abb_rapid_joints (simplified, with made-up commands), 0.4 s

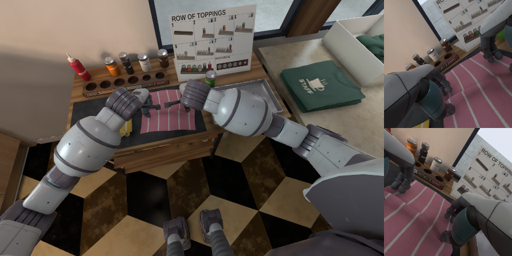R joints 50 35 -53 120 9 -88 62, 608 -84 793, 1 -1 -100, 100 -8 1, 37, tips 22 33 154, 33 93 155, 9 88 155. L joints 43 35 -42 119 13 -81 47, 621 106 790, 2 0 -100, -100 7 -2, 34, tips 21 -31 153, 34 -86 155, 9 -84 154. Torso joints 479. Base. Camera 177 -13 1420, 43 -9 -90, -21 -98 0
T_ROB_R: MoveAbsJ [49.6,35.3,-52.9,120.5,9.2,-88.0,62.4], v10, fine, tool0;
T_ROB_R: g_MoveTo 36.9;
T_ROB_R: Set_thumb [22.0,33.3,153.8];
T_ROB_R: Set_index [33.4,92.9,155.2];
T_ROB_R: Set_middle [9.1,88.4,155.0];
T_ROB_L: MoveAbsJ [42.9,34.7,-42.4,119.5,12.6,-80.5,46.8], v10, fine, tool0;
T_ROB_L: g_MoveTo 33.6;
T_ROB_L: Set_thumb [21.3,-31.3,153.4];
T_ROB_L: Set_index [33.6,-86.2,155.0];
T_ROB_L: Set_middle [9.2,-84.4,154.2];
Set_torso [478.7];
Set_base [0.0,0.0,0.0];

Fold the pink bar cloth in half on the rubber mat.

T_ROB_R: MoveAbsJ [50.4,35.2,-52.2,121.3,10.4,-89.6,61.8], v40, fine, tool0;
T_ROB_R: g_MoveTo 71.8;
T_ROB_R: Set_thumb [21.4,11.9,153.6];
T_ROB_R: Set_index [33.4,103.8,154.2];
T_ROB_R: Set_middle [9.1,104.4,154.0];
T_ROB_L: MoveAbsJ [44.4,34.2,-41.9,119.5,13.9,-82.1,46.1], v50, fine, tool0;
T_ROB_L: g_MoveTo 56.8;
T_ROB_L: Set_thumb [20.9,-20.0,153.0];
T_ROB_L: Set_index [33.6,-96.2,155.0];
T_ROB_L: Set_middle [9.3,-96.9,154.0];
Set_base [0.2,0.0,0.0];
